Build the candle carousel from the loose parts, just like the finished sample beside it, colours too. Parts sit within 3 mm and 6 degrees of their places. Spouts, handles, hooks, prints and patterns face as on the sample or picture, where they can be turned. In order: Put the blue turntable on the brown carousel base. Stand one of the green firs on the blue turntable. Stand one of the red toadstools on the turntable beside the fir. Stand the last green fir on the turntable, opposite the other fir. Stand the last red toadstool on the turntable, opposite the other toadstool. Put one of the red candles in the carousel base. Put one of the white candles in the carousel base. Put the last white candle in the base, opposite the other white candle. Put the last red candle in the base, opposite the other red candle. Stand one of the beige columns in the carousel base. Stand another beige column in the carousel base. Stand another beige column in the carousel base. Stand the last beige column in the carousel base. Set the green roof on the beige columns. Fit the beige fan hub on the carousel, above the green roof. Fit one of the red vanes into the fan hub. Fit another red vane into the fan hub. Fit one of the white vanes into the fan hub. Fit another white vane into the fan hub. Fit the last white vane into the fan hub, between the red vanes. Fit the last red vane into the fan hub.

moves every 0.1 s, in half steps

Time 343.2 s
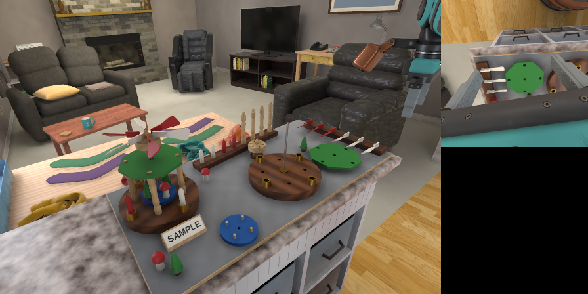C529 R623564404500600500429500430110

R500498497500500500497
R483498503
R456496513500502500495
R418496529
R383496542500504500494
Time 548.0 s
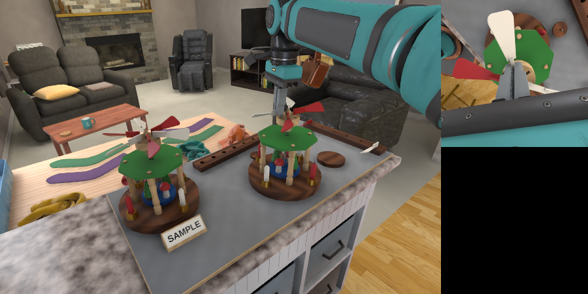C529 R536564409497600499475500597002

R501516498
R501516498
R502516499
R502518499
R502518499
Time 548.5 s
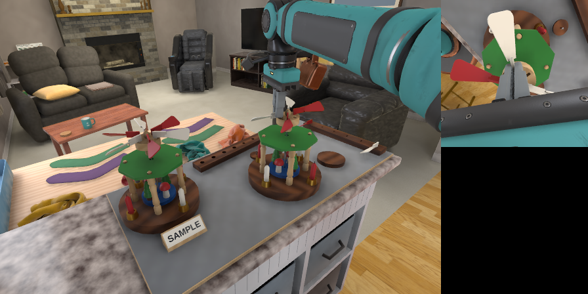C529 R536566409500600501475500597003

R502518499
hold
hold
R504522499
R504526499
R504526499
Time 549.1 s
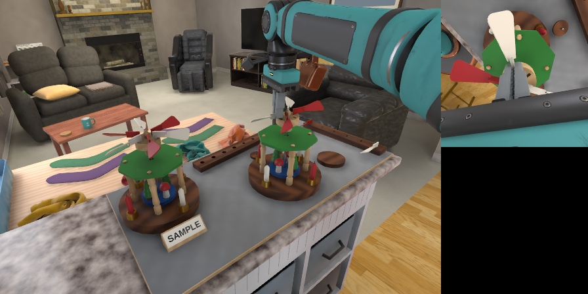C529 R536566409500600501475499597003

hold
R504522499499502498500
hold
hold
hold
R504510499
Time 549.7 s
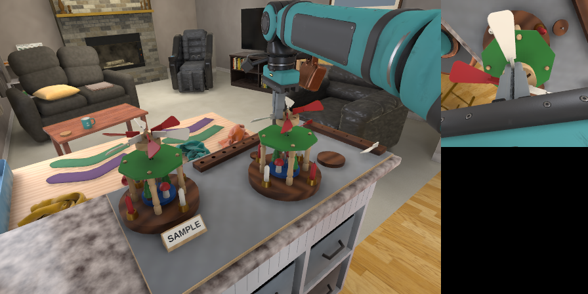C529 R536566409500600501475499597002

R504502499498500499511
R504500499
hold
hold
hold
hold
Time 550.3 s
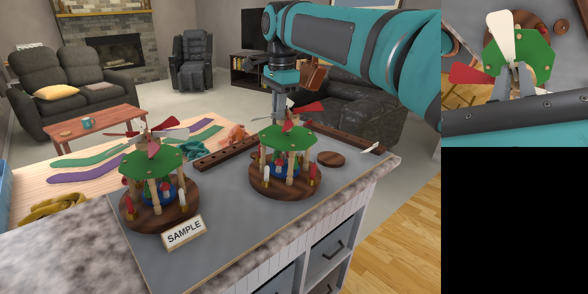C529 R536567409501600500475500597013

R501488498
R501478498
R501462498
R503452497500500500503
R518444503500498500500
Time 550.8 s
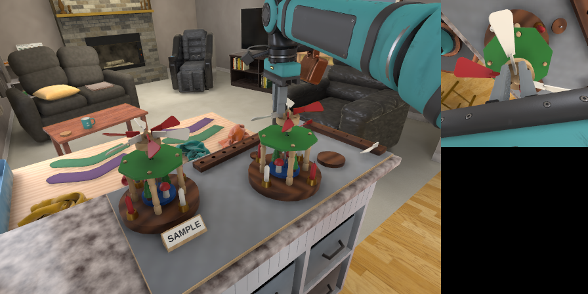C529 R536561409501600500475500597016

R541444511500496500503
R586456529500492500500
R625474542500486500500
R650486550500484500500
R656494551500484500500
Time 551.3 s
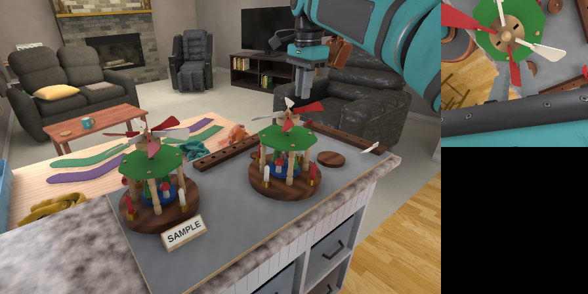C529 R556555416500600500468500595018

R651496552500484500500
R648498550501484498503
R646498549503484499500
R645504547503484499500
R639516546501486498500
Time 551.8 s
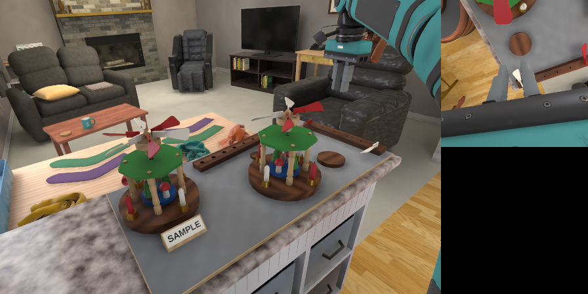C529 R585555426499600500458500591021

R631534544501486498500
R618558541501488498500
R606580535501488498500
R595600530501490498500
R589614528500490500500
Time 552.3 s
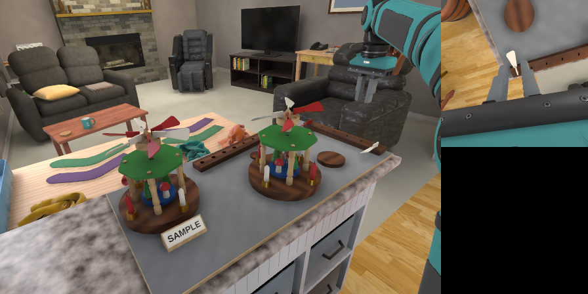C529 R608569435500600500450500587021

R586622527500490500500
R583624528500492500500
R584626527501492498500
R580622526501492498500
R573608523501492498500
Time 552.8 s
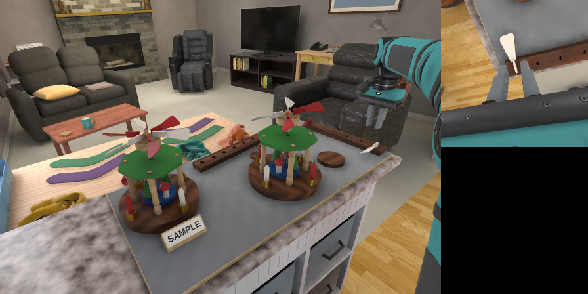C529 R624594441500600500445500584021

R562592519
R544564513501494498500
R530544508
hold
R507508500
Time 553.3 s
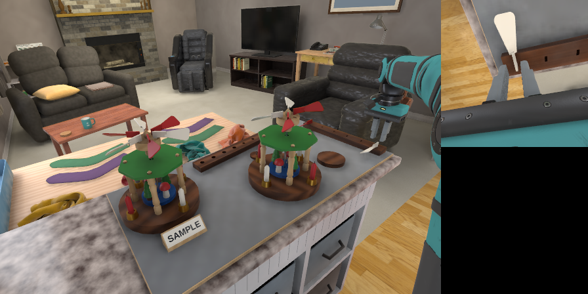C529 R632606443500600500443500582021

hold
hold
hold
R501504498
R502512501502502501500
R502524501
